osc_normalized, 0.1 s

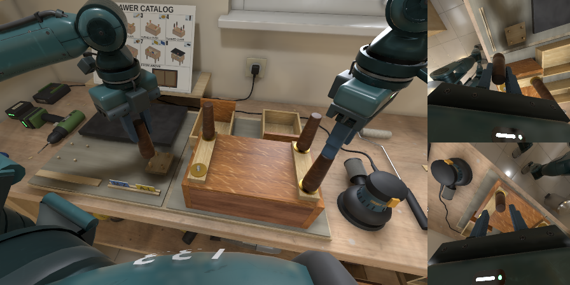R 413 -51 297, 0 -1 -100, -91 42 0, 44. L 325 324 248, 0 0 -100, 97 -24 0, 27. Base. Head 26 45. Camera 102 36 541, 63 31 -71, 44 -90 0

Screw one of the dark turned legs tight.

[0.000, -0.004, -0.010, 0.000, 0.000, 0.000, 0.19, 0.022, -0.133, 0.038, -0.002, -0.003, 0.075, 0.99, 0.000, 0.000, 0.000, 0.000, 0.000]
